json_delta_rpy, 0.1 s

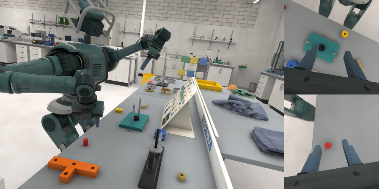R 248 -327 113, -13 43 -89, 96 29 0, 46. L 363 30 332, -44 -10 -89, -21 98 -1, 56. Base. Camera 571 -902 448, -19 94 -28, 97 23 11

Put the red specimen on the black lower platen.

{"right": {"position": {"x": -5.2, "y": -0.5, "z": -6.0}, "rotation": {"roll": 0.8, "pitch": 0.4, "yaw": 4.4}, "grip": 0.38}, "left": {"position": {"x": -3.1, "y": 25.6, "z": 1.2}, "rotation": {"roll": 0.5, "pitch": -2.2, "yaw": 1.3}}}
